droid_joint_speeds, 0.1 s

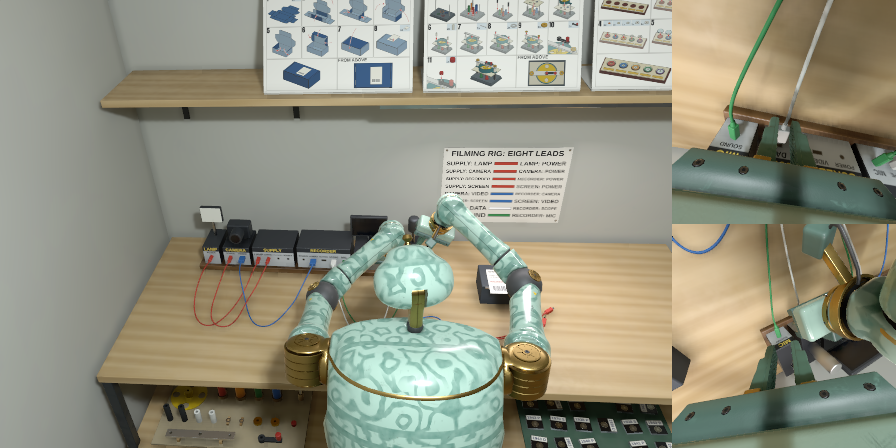R joints 100 14 -59 70 107 -107 90, 676 -34 176, 29 35 -89, 3 93 38, 21. L joints 88 6 -56 64 82 -114 82, 700 58 62, 35 -1 -94, 2 100 0, 16. Torso joints 187. Base. Camera -772 37 1262, 82 11 -57, 10 -99 -4

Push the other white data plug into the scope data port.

[0.00, 0.00, 0.00, -0.01, 0.00, 0.00, -0.01, 0.81, 0.04, -0.07, 0.00, -0.20, -0.06, 0.10, -0.12, 1.00, 0.000, 0.000, 0.000, 0.00]
